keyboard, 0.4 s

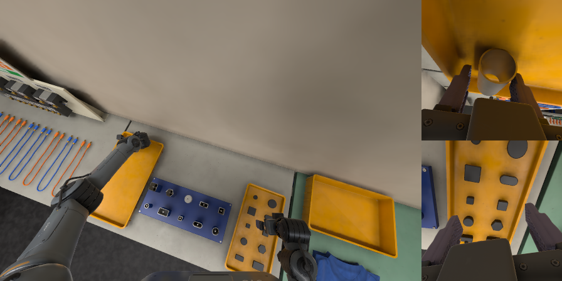R 250 768 -76, 0 100 0, 100 0 0, 94. L -454 903 325, -59 79 19, -31 0 -95, 58. Base. Head 0 69. Camera 940, 0 93 36, 100 0 0

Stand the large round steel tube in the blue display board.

L> x46
